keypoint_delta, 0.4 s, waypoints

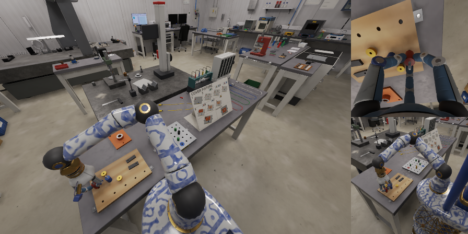R -390 619 192, 0 100 -1, -99 0 10, 17, tips 0 -16 145, 14 9 144, -14 8 145. Base. Camera 685, 0 68 73, 100 0 0

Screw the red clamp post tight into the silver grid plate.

R537443537504501518497500487t500528481i466480471m534480470 B500500501
